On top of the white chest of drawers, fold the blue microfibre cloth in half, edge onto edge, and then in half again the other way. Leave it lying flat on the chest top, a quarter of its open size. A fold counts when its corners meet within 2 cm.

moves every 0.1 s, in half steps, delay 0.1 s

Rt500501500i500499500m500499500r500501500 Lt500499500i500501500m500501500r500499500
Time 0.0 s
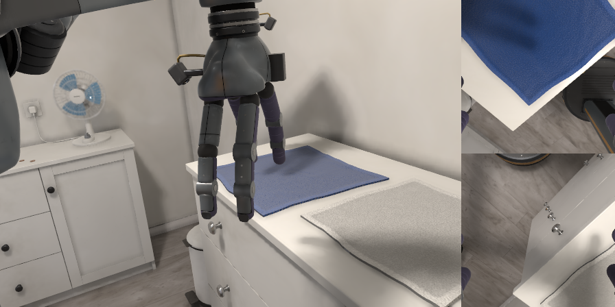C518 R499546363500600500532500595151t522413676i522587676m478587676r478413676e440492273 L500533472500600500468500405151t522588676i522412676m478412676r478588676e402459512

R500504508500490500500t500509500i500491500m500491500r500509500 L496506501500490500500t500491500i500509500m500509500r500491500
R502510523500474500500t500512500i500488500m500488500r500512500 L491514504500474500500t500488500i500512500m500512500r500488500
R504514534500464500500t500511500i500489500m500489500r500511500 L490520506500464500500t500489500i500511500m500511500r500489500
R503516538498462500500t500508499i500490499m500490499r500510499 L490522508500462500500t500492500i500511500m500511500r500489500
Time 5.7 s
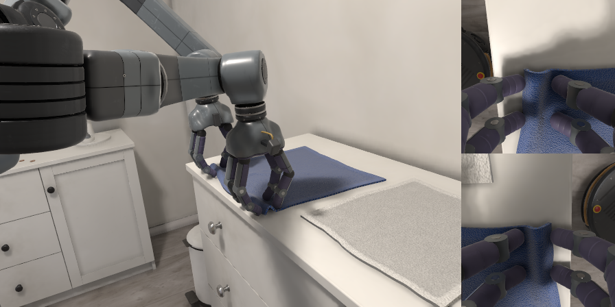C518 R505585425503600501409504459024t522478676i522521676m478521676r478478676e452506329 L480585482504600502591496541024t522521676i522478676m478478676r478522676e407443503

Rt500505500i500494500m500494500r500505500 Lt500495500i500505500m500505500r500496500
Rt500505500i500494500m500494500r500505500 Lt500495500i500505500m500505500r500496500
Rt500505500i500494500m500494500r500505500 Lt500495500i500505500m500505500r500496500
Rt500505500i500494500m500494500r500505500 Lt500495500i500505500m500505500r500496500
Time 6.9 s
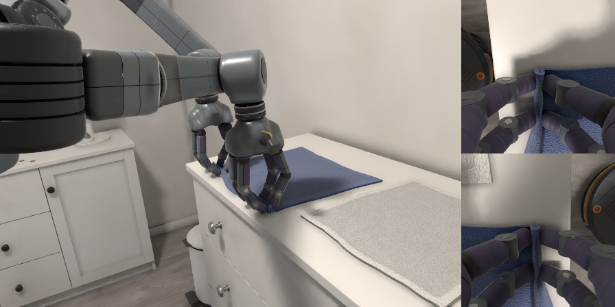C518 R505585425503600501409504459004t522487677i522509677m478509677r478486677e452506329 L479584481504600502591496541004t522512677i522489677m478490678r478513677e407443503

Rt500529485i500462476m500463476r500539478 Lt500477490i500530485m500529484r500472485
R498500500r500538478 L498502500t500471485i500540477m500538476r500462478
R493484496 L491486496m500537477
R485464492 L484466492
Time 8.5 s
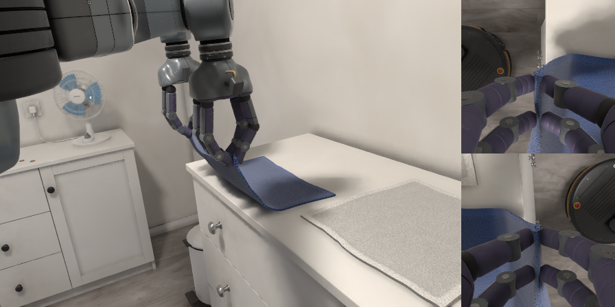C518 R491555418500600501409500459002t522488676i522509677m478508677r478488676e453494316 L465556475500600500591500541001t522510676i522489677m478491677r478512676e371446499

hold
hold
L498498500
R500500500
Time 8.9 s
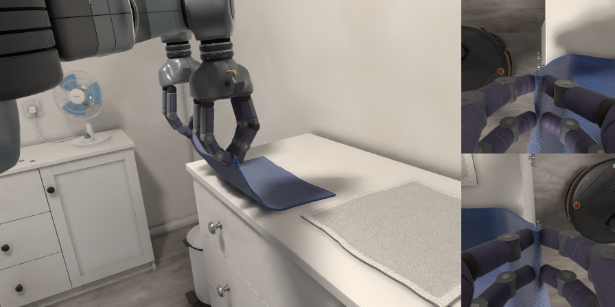C518 R490555418500600500409500459002t522488676i522509677m478508677r478488676e453494316 L465555475500600500591500541001t522510676i522490677m478491677r478512676e371446499

hold
hold
R498498500
L498498500
hold
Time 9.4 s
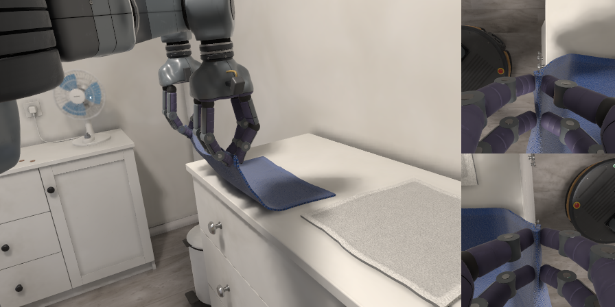C518 R490555418500600501409500459002t522488676i522509677m478508677r478488676e453494316 L465555475500600500591500541001t522510676i522490677m478491677r478512676e371446499

hold
hold
R524492510505498487500 L528496511e515534529
R548488520511498474500 L556492524e534566554
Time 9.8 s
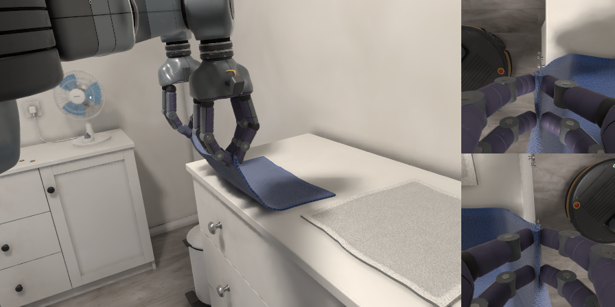C518 R492554419504600502409505459002t522488676i522509677m478508677r478488676e453493316 L467555476500600500591500541001t522510676i522490677m478491677r478512676e372449501

R556500524512500470500 L567504529e550564554
R556520524514500470500 L565524529500498500500e561540538
R550536521513498472500 L560540525
R546544516513500474500 L555546520
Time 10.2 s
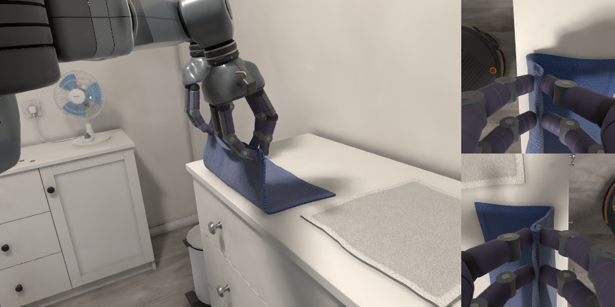C518 R505558425525596511413527459002t522488676i522509677m478508676r478487676e453494315 L481559483499600500591501542001t522510676i522490677m478491677r478512676e385459510

R540544514512500476500 L549546519e561508513
R537544516510500478500 L545542519
R534542513510500478500 L539540516
R530536512509500480500 L534536513
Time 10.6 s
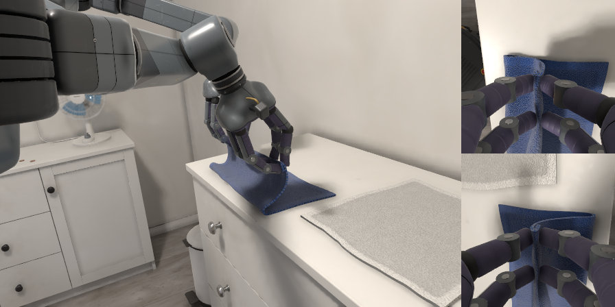C518 R514567429541590518419545462001t522488677i522509676m478508676r478487676e453499314 L492569487499600500591501542001t522510676i522489677m478491677r478512676e397463513

R515522506507500487500 L519520507
R502508500 L505504503
L498498500
hold
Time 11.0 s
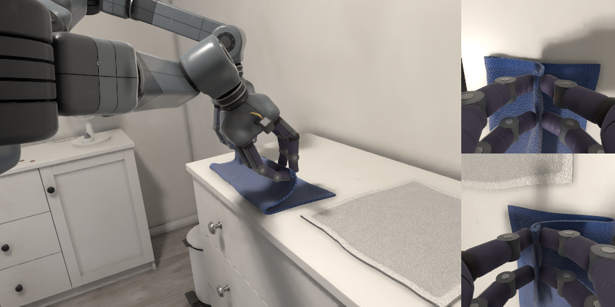C518 R517569430545587521421550464001t522488677i522508676m478508676r478487676e453501313 L494572488500600500591500542001t522510676i522489677m478491677r478512676e400464514

hold
hold
R502502499 L502500499
R503502497 L502500499
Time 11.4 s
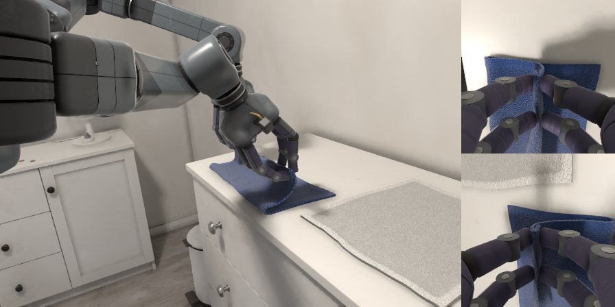C518 R517570430545587521421550464001t522488677i522508676m478508676r478487676e453501313 L494572488500600500591500542001t522510676i522489677m478491677r478512676e400464514

hold
hold
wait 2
R513500505502500492500 L515500506
R526502511505500487500 L528502511
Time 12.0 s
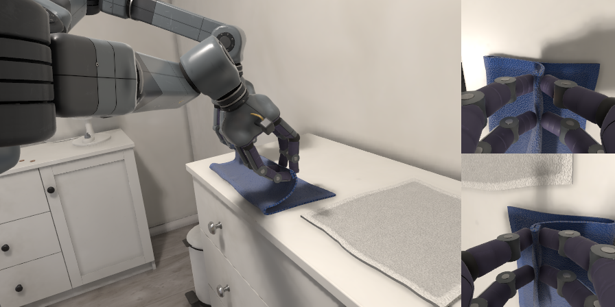C518 R517570430546586521422551464001t522488677i522508676m478508676r478487677e453501314 L495572488500600500591500542001t522510676i522489677m478491677r478512676e401465514

R528506511507500489500m500464478 L532506512
R526510511504500491500 L528512511
R523522508504500493500i500463478 L522522510
R517532506503500495500 L517532506
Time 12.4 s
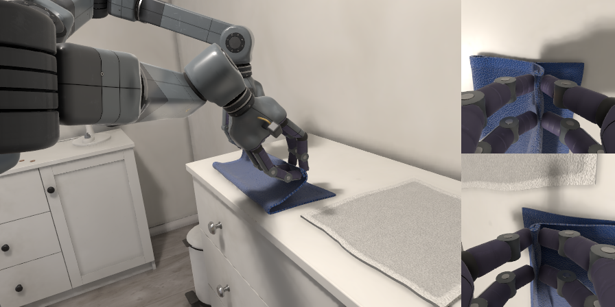C518 R524572433553582524426558466001t522488677i522508676m478508676r478487677e452504316 L502574491500600500591500542001t522510676i522489677m478491677r478512676e407468515

R515536506 L515538506
R511536505501500496500i500464478m500465478r500537478 L511538505t500473486i500539477m500536477r500464479
R508524502t500517490i500476486m500477486r500526486 L507524504t500483491i500527485m500524485r500475486
R504504499t500499497i500500496m500501496r500503496 L505506503t500503497i500502495m500500495r500498496
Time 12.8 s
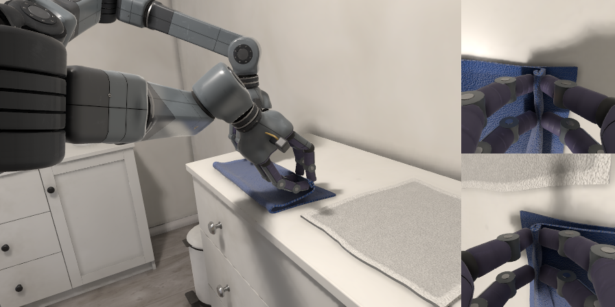C518 R527580434555580525427560466001t522488677i522508676m478508676r478487677e452508318 L504582492500600500591500542001t522510676i522489677m478491677r478512676e412471516

R500496500t500485499i500518499m500519499r500486499 L504498501t500517500i500484499m500482499r500515500
R500494500t500483500i500521500m500521500r500483500 L502498499t500520500i500481499m500480500r500518501
R502494500t500484501i500522502m500521502r500482501 L504500501t500518501i500479501m500480501r500519502
R504496501t500494500i500510501m500509501r500492500 L506500501t500506501i500491501m500491501r500508501
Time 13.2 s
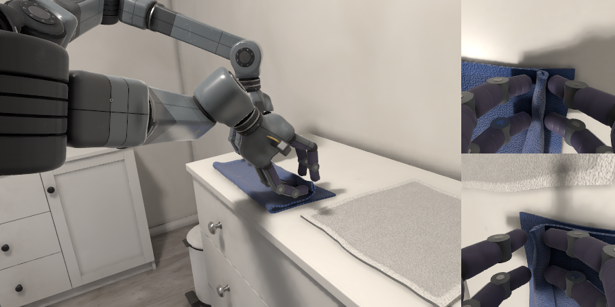C518 R527579434555580525428560467031t522473676i522524675m478524675r478475675e452507318 L506582492500600500591500542032t522527676i522476676m478476675r478524676e412472516

R504498501t500500501i500502500r500498500 L504500501i500498500m500498500
R502496500t500502500m500499500 L502500500t500498500r500499500
Ri500498500
Rm500499500 L500498500i500501500m500501500
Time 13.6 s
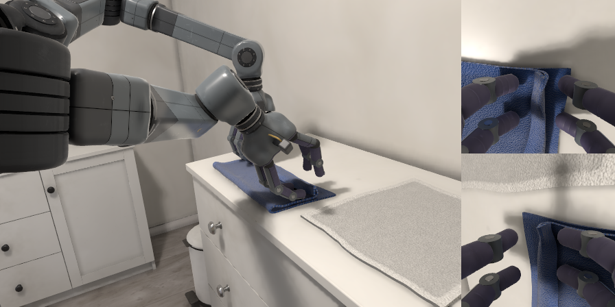C518 R528578434555580525428560467039t522471676i522529676m478530676r478471676e452507318 L506582493500600500591500542039t522529676i522471676m478470676r478529676e413472516

hold
hold
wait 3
R498498500 L498498500
hold
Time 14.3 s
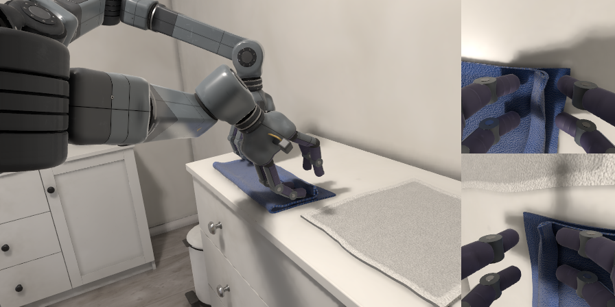C518 R528578434555580525428560467038t522472676i522528676m478529676r478471676e452507318 L506582493500600500591500542038t522529676i522471676m478471676r478529676e413472516

hold
hold
R521496507t500495500i500505500m500505500r500495500 L519500507t500505500i500495500m500495500r500504500
R540494514 L542500515
R548496520 L550500521r500504500
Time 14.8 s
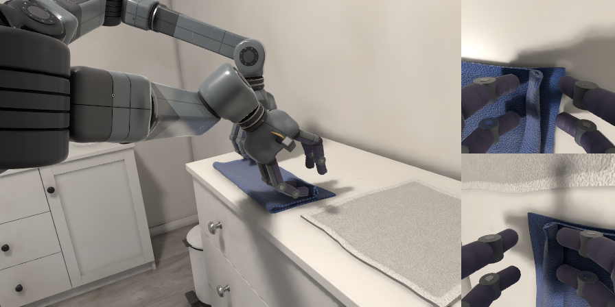C518 R532577436555580525428560467044t522468676i522531676m478532676r478468676e452507322 L510582494500600500591500542045t522532676i522468676m478468676r478532676e416474516

R548494520 L550496521
R547482520 L547484520
R541470517t500495500i500505500m500504500r500496500 L543470517500502500500t500502500i500498500m500498500r500502500
R532464510500500500500t500487500i500513500m500513500r500487500 L530466512500508498500r500502500
